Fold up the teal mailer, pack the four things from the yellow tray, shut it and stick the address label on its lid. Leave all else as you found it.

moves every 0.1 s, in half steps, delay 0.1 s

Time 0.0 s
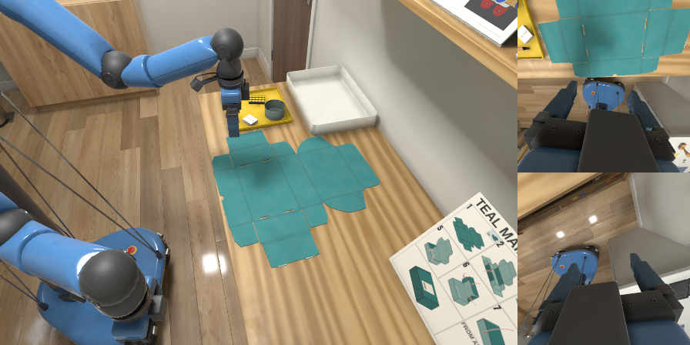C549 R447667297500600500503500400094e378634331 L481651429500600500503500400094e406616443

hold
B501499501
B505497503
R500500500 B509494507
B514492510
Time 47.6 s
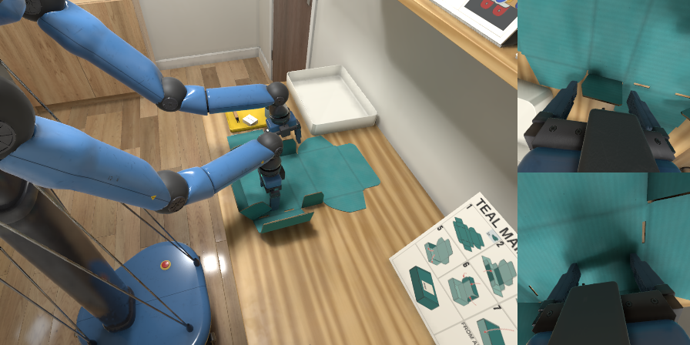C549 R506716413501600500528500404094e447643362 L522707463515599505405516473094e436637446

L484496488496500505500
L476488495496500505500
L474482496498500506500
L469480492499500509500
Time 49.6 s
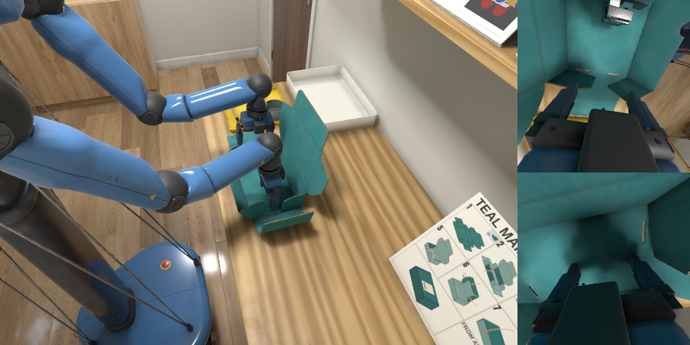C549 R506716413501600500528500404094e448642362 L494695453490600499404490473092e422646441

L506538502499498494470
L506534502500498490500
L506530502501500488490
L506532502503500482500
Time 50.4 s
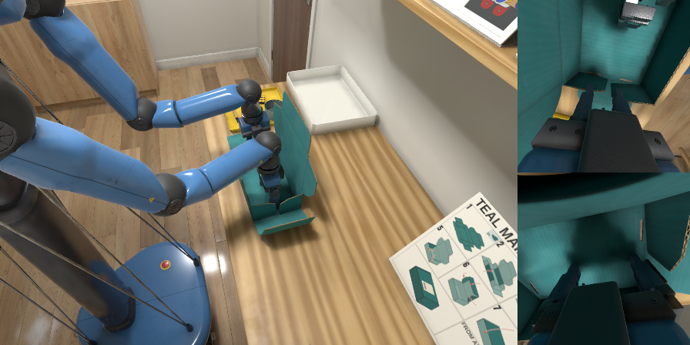C549 R506715413502600500528500404094e446644361 L497699454510599504404510473036e414650440

R503400500503500485461
R506404495502500487500
R511412481502500487500
R522426456503500485500
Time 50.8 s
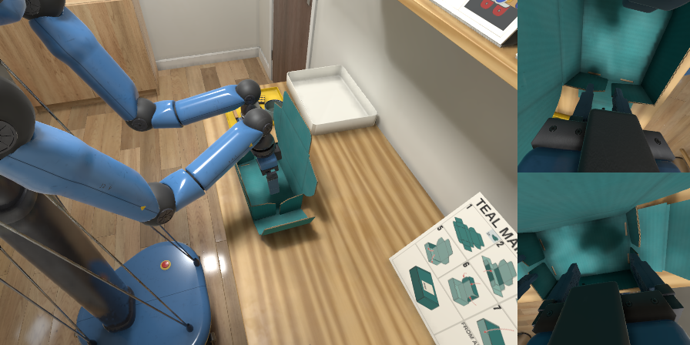C549 R506690412515599504528500404094e441647357 L497699454511599504404511473037e413650440

R530444431505502484500
R535462417503500485500
R536476410501500491500
R534490406501500496500
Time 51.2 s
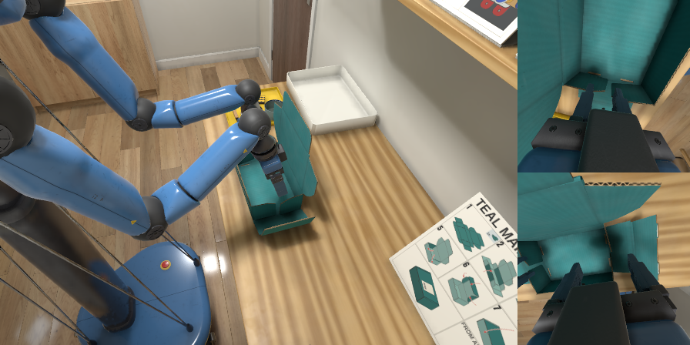C549 R512679396526596508528500404077e437650349 L497699454511599504404511473037e413650440

R530500403
R530504403
R532506405
R530518411497502508500
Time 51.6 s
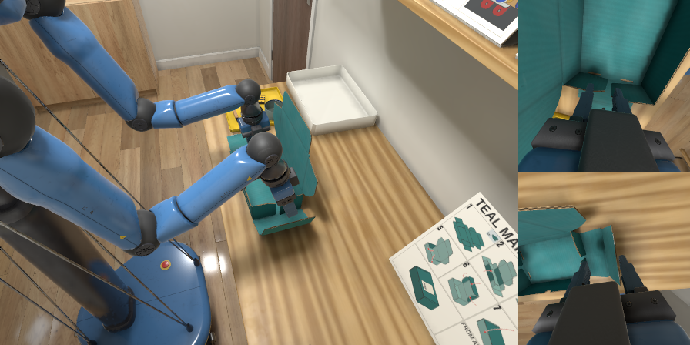C549 R518678374527596508528500404055e435652341 L497699454511599504404511473037e413650440

R525530422495502514500
R518524451495500511500
R510510483
hold
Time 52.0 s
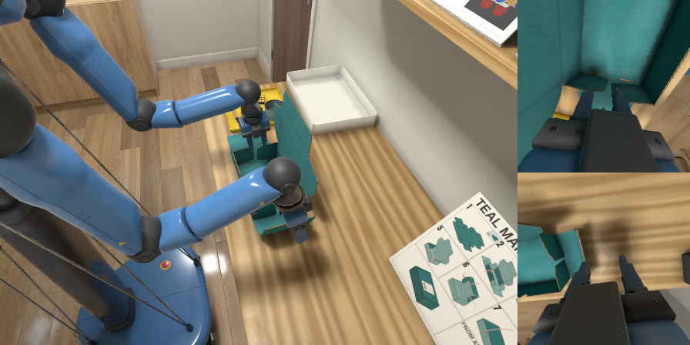C549 R523682360520598506528500404055e438651338 L497699454511599504404511473037e413650440

hold
hold
hold
hold
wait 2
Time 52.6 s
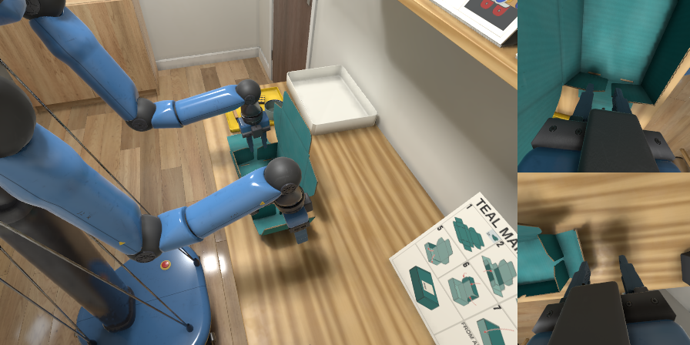C549 R523682360521598505528500404055e438651338 L497699454511599504404511473037e413650440

hold
R503502502
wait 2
R503538500510500503500
R503570502520500507500
R496568522526500509500
R492544546533500509500
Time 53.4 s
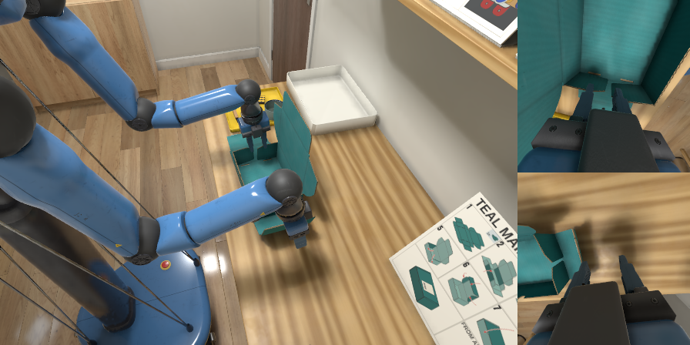C549 R522690360518598513528507404055e437652336 L497699454511599504404512473037e413650440

R488522558536500509500
R487506562536500509500
R485506565535500510500
R485512565535500510500
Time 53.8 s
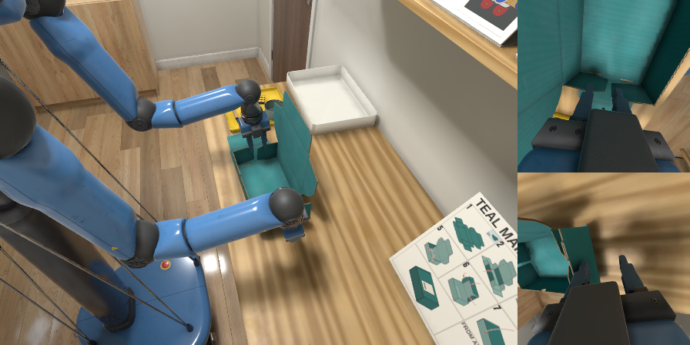C549 R519695371511592538526534410055e435652335 L497699454511599504404512473037e413650440

R487518562535500510500
R488518558535500510500
R490514552527498507500
R490508547516498505500
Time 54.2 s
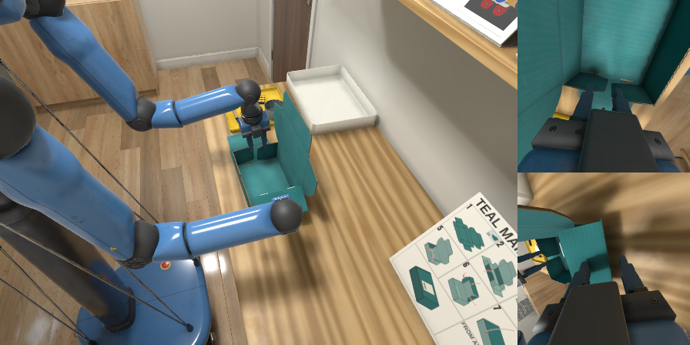C549 R516698385505579561523558422055e435652335 L497699454511599504404511473037e413650440

R490500547502500501500
R489496546485500497500
R491500543473500493500
R494506535469500492500
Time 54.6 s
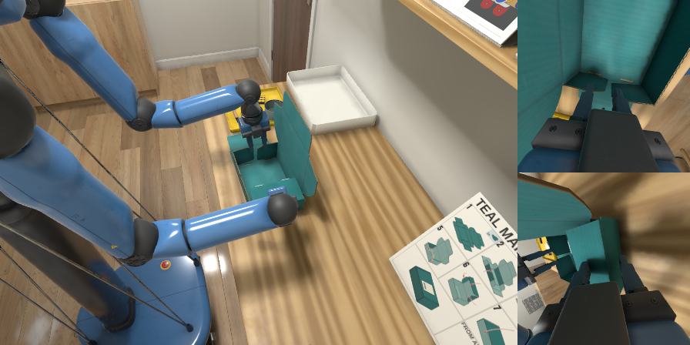C549 R513698395504578562523560423055e434652337 L497699454511599504404511473037e413650440

R498510523468502489500
R501514513469504485500
R501522508468502482500
R503526507468502482495
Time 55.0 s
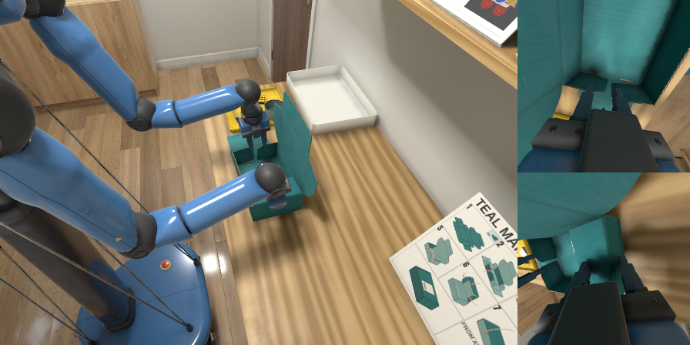C549 R511699400513590542526538411055e432652341 L497699454511599504404511473037e413650440

R503532502468504482500
R504536498471502479480
R506538492474500478500
R504542491478500482490
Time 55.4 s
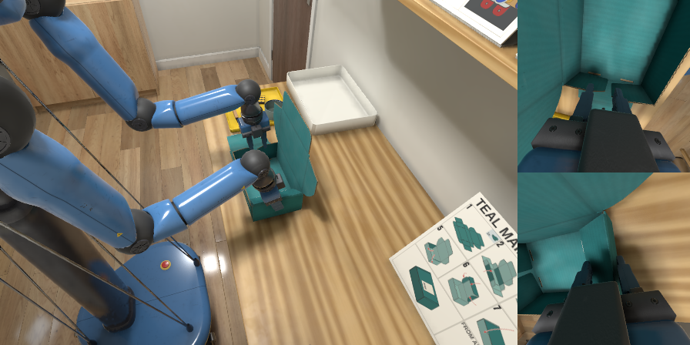C549 R511705400528594520528512405040e430653343 L497699454511599504404511473037e413650440

R509538487488502489483
R512532487496500495468
R510524493
hold
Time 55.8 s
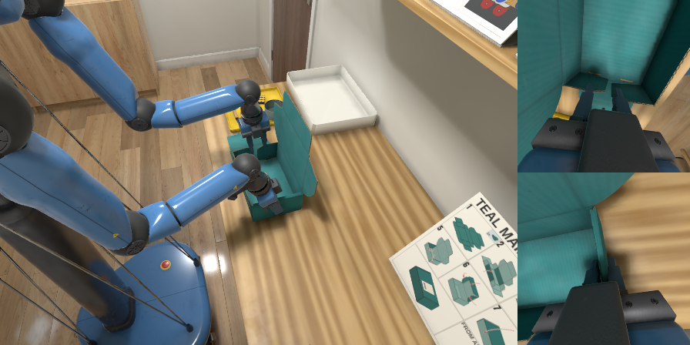C549 R512710396538592511528500404015e427653342 L497699454511599504404512473037e413650440

hold
hold
hold
hold
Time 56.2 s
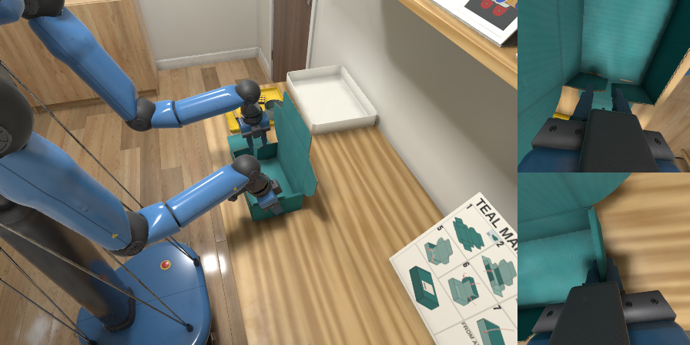C549 R512710396538592511528500404014e427653342 L497699454511599504404512473037e413650440

R508518503
hold
hold
hold
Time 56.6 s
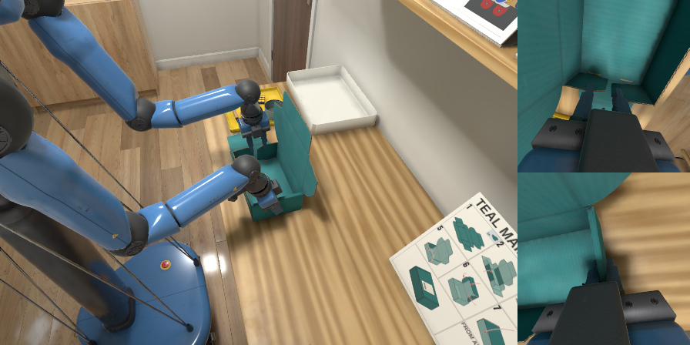C549 R513710396538592511528500404013e427653342 L497699454511599504404512473037e413650440

hold
hold
hold
hold
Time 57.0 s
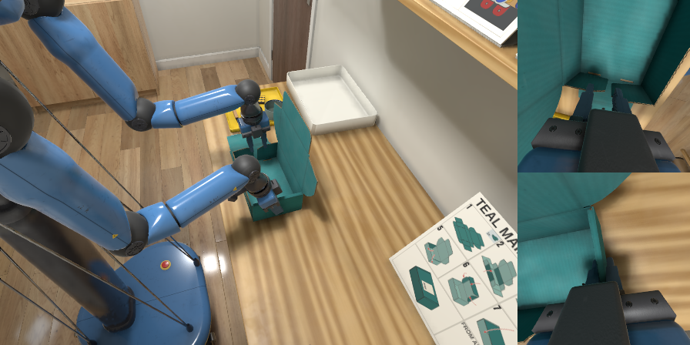C549 R513710396538592511528500404013e427653342 L497699454511599504404512473037e413650440

hold
hold
R509528501500500503505
R507538500
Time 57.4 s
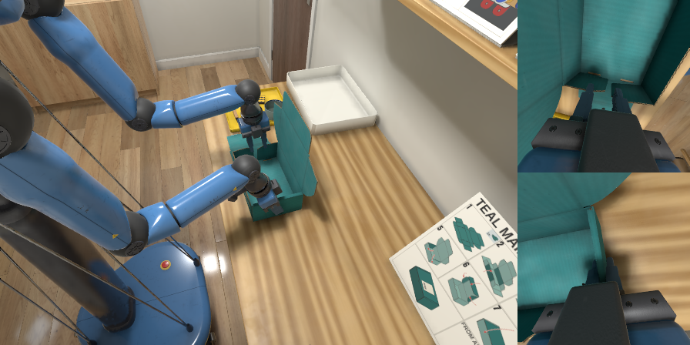C549 R513710396538592511528499404013e427653342 L497699454511599504404512473037e413650440

R508548499
R508556499499500502500
R508504503500500503500 L512506504500500500500
R505488504500502503505
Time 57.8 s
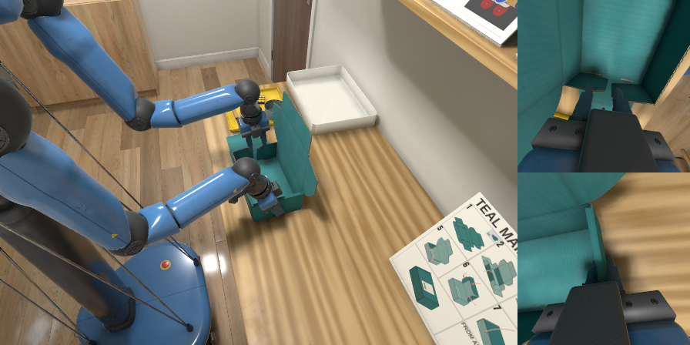C549 R513713396540591512529500404014e427653342 L497699454511599504404512473038e413650440

hold
R499500502
hold
hold
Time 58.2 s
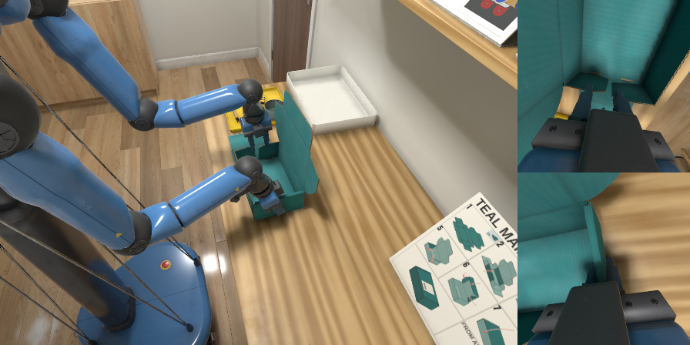C549 R514711397539591510528499404013e427653342 L499699454511599504404512473039e414650440

L498508499500500500497
hold
hold
hold
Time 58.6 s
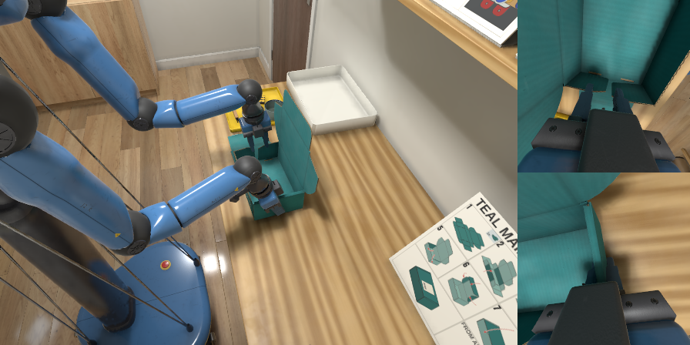C549 R514711396539591510528499404014e427653342 L499699454511599504404512474039e414650440

hold
hold
hold
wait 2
R502522501502498504523 L499506502499500502503
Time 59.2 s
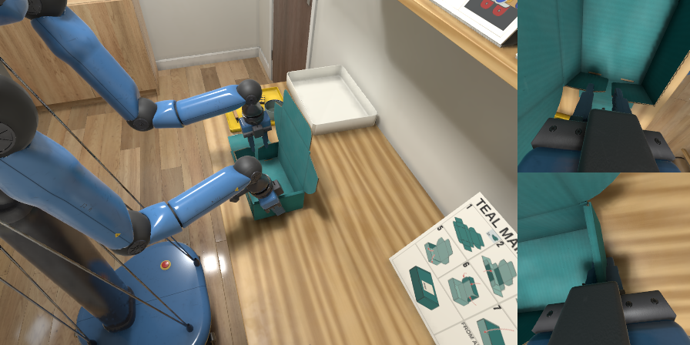C549 R514711396539591511528499404014e427653342 L499699454511599504404512474036e413650439

R506540502
R504522501502498504500
R502510494 L501508498
R507506483 L506508485
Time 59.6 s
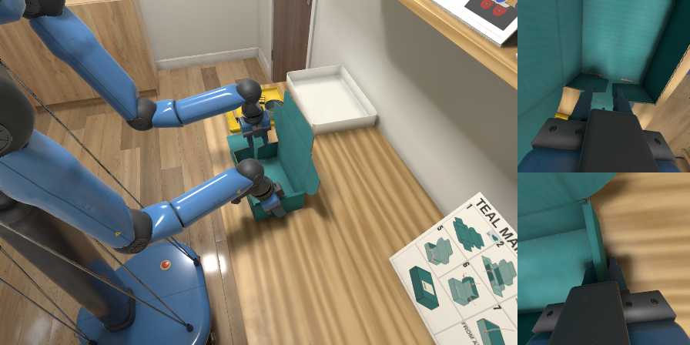C549 R514714397537592512529501404029e429653343 L498699454511599504404512474039e414649440

R513506472 L510508473
R511506464 L509508467
R509506464 L509508467
R505504476 L505508479
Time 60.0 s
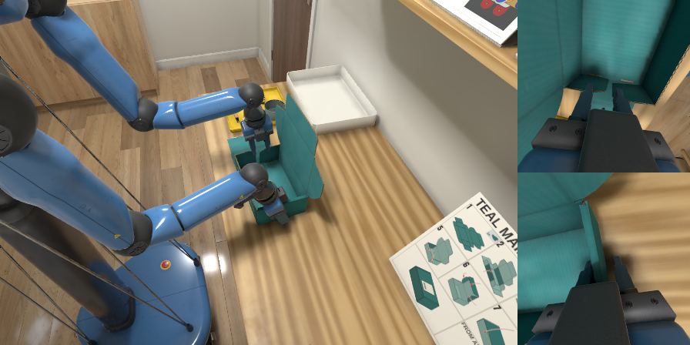C549 R516713392536592512529501404037e429653342 L500699449511599504404512474039e415649438

R503502490
R502494497
R500480497
R485450494498500503500
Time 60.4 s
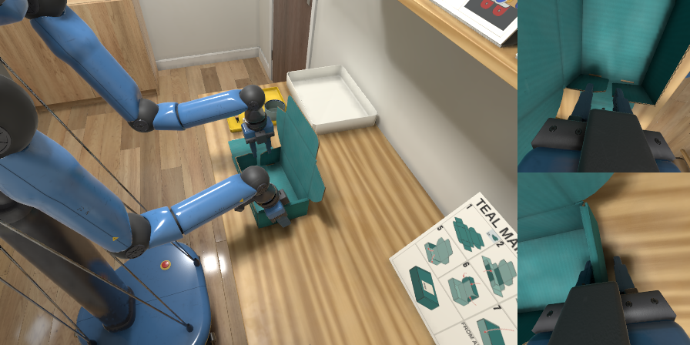C549 R517712390536592512529501404037e428653341 L501699447511599504404512474039e415649438

R468422489496500509500
R462414487495500514500
R464420489495500514500
R477450494
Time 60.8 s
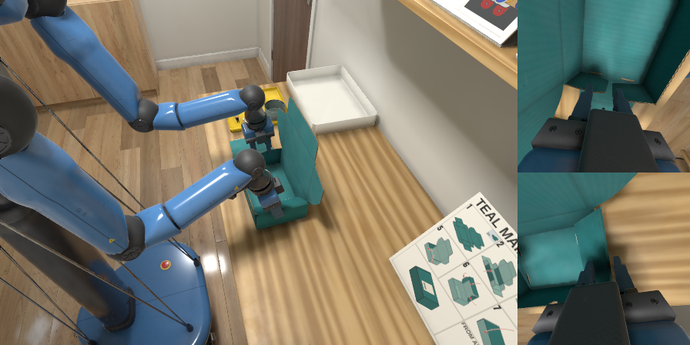C549 R510696387530595510529501404037e426654340 L501699447511599504404512474039e415649438

R493480500
hold
hold
hold
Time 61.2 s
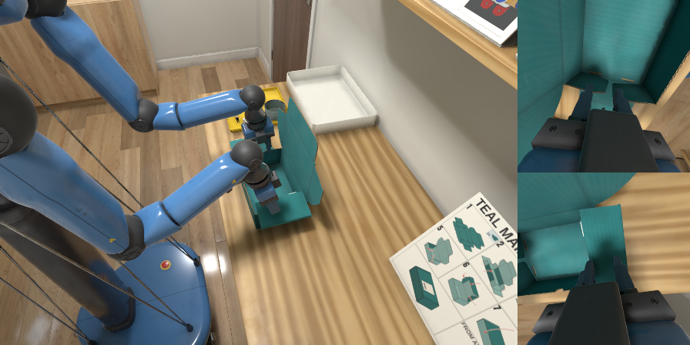C549 R508691387528596509529501404037e426654340 L501699447511599504404512474039e415649438

hold
R500500500
R500498497
hold
R500500500
hold
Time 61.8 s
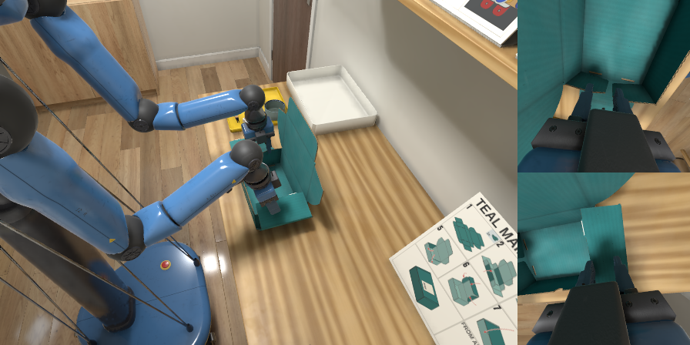C549 R508691386528596509529501404037e426654340 L501699447511599504404512474039e415649438

hold
hold
R534496487513502507510 L500512500
R562494476525502513519 L500518500499498502497
R550500472528502516500 L500522500
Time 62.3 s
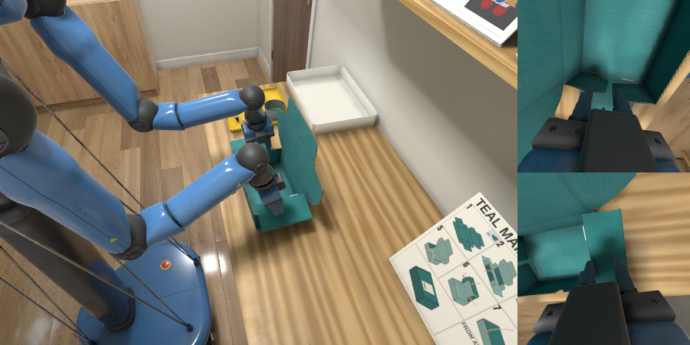C549 R512690385525596515528508404037e428653340 L501699447511599504404512474038e415649438

R523508475531500515500 L500526500499500502500
R511514478531498515500
R510520483531498515500
R508524489531498515500
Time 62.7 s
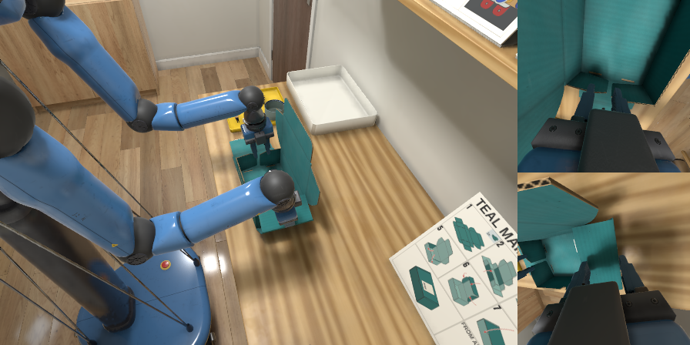C549 R517692379513592537526533409056e434652337 L500699447512599505404513473034e415649438

R506526495529498514500
R504526501532498511500
R501524508530500509500
R497516525526502509500
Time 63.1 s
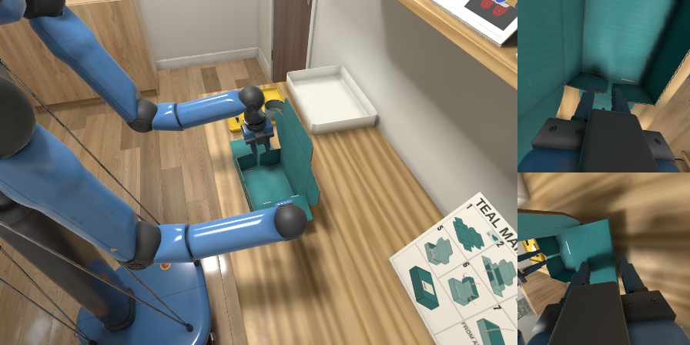C549 R517697378504581559523556421056e436652334 L500699447512599505404513473034e415649438

R493506540518500506500
R492498546500500500500
R492496546484500495500
R491500543473500493500
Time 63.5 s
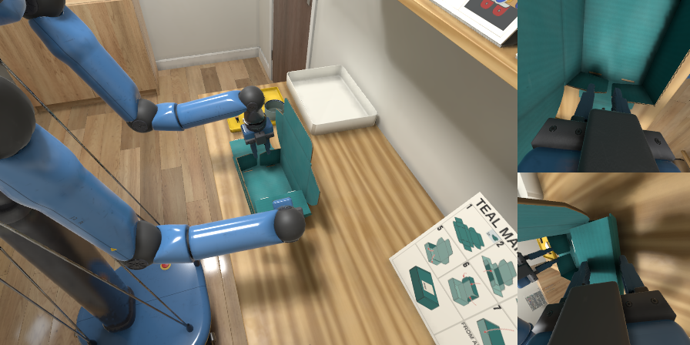C549 R515698386503577564522562425056e436652335 L500699447512599505404513473034e415649438

R493506537469500492500
R497510525469502488500
R502514514471504486500
R501520508470504483500
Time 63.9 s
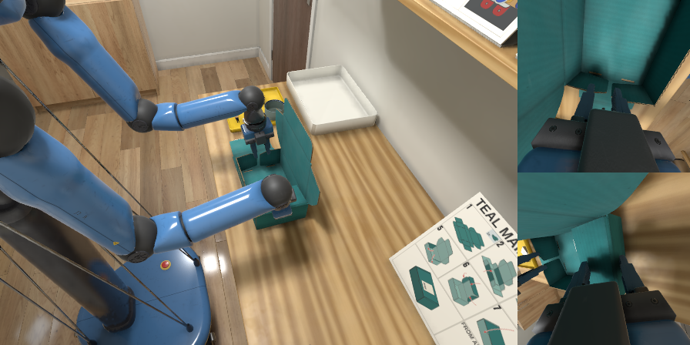C549 R513699392511589545525541412056e433652338 L500699447512599505404513473034e415649437

R503526507470502483494
R503532502471502482500
R504534498471502479479
R504538491472502480500
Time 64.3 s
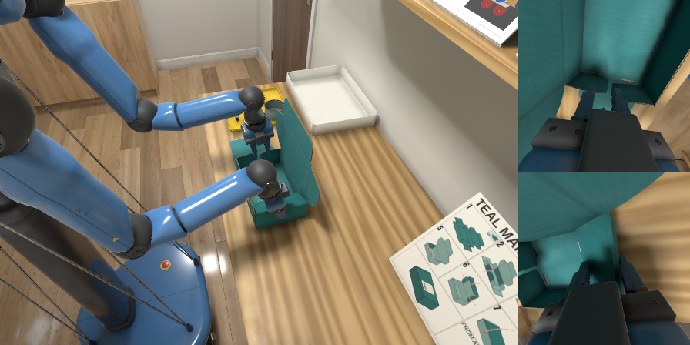C549 R513704393525594524527516405055e430653340 L500699447512599504404513473034e415649437

R507538487478502482490
R510538490489500487490 L502524501
R515528486497500493484
R513514489
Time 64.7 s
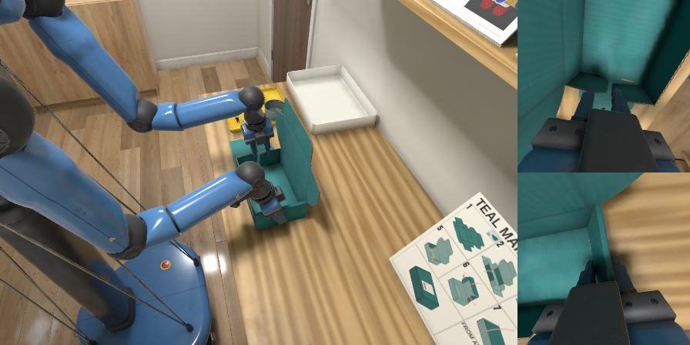C549 R514710390536593511528501404035e427654340 L501699447512599504404513474034e415649437

hold
hold
R504502501500500500481
hold
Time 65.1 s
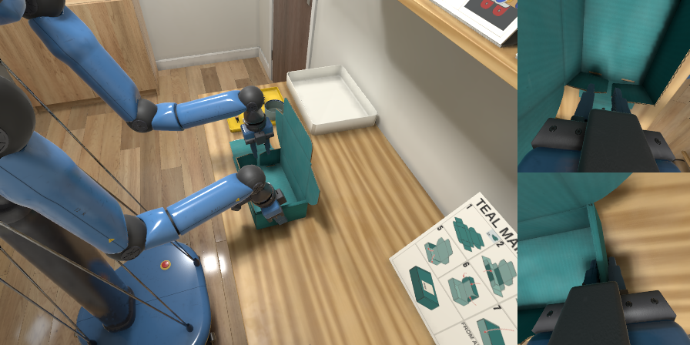C549 R515712389537592511528501404016e426654340 L500699447512599504404513474034e415649438

hold
hold
hold
hold
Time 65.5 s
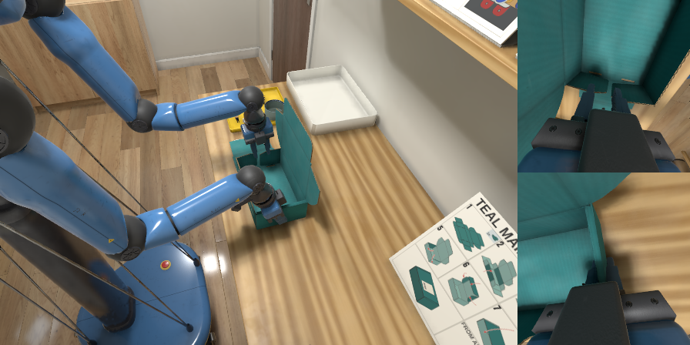C549 R515712389538592511528500404013e426654340 L500699447512599505404513473034e415649438

R505502504
hold
hold
hold
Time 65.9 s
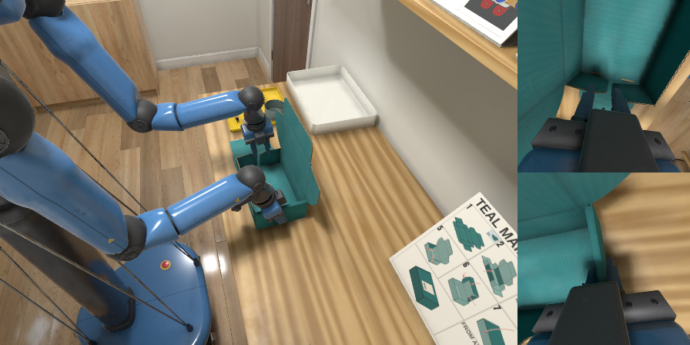C549 R515712389538592511528500404013e426654340 L500699447512599505405513473034e415649438

hold
hold
hold
hold
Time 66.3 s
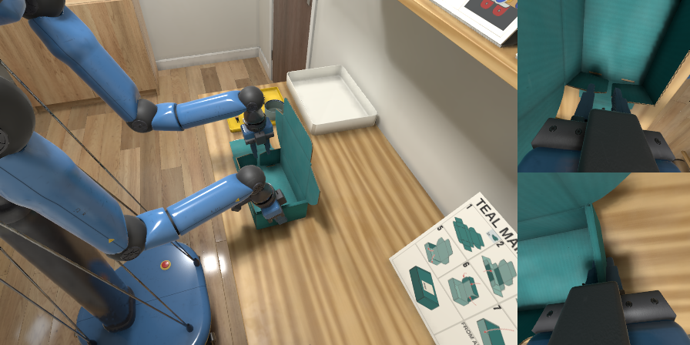C549 R515712388538592511528500404013e426654340 L500699447512599505405513473034e415649438

R505512504502500501505
R506522502
R506530502
R506538502
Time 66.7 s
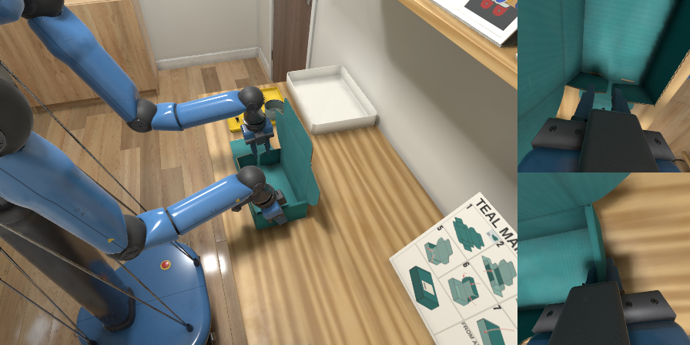C549 R515712388538592511528500404013e427654340 L501699447513599505405513473034e415649438

R506544502
R504544501500500503505
R503546502
R503546502500500503500
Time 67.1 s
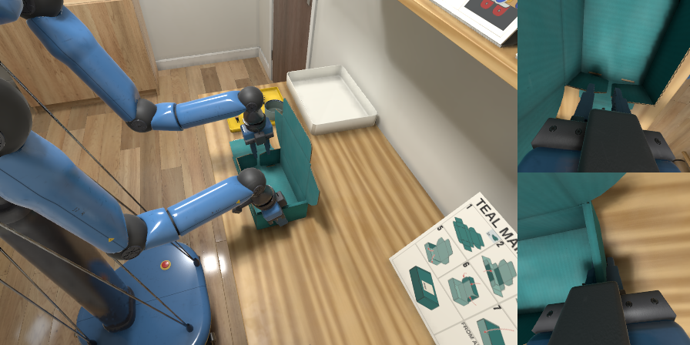C549 R516714388538592511528500404014e427653340 L500699447513599505404513474034e415649438

R503546502
R504548501
R504548501
R504546501500500500522
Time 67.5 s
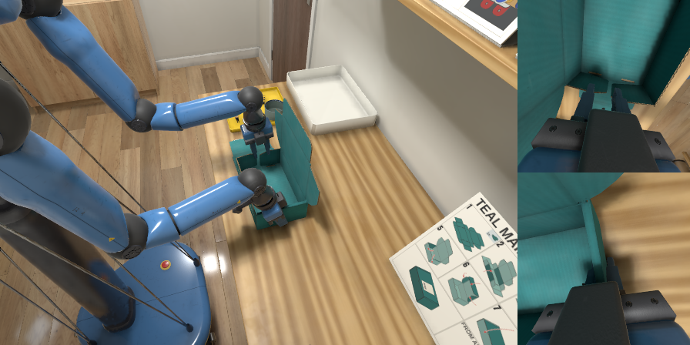C549 R515715389537592511528500404014e428653341 L500699447513599505405514474034e415649438

R503530502
R503512502
R505492504
R503472502
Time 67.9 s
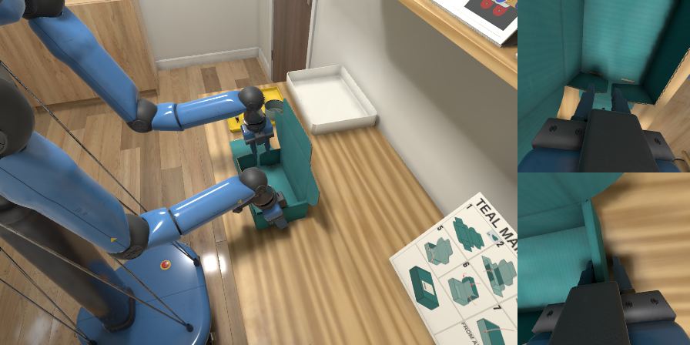C549 R515715389536593511528500404032e428654341 L500699447512599504404513474034e415649438

R487444498500500503500
R471422492497500510500
R465416490496500512500
R467424491496500512500
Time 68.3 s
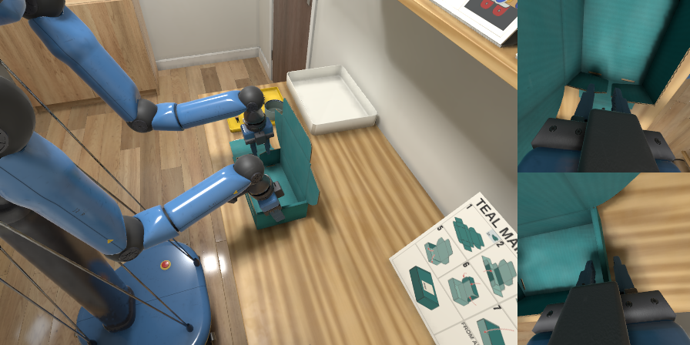C549 R511700387532594510528501404036e426654339 L500699447512599504404513474034e415649438

R482454494497500510500
R496482499
hold
hold
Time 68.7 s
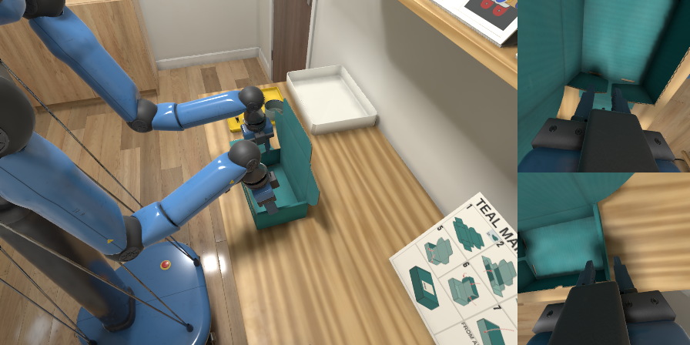C549 R507691386528596509528501404036e426654339 L500699447512599504404513474034e415649438

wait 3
R508506503
hold
hold
R504502501
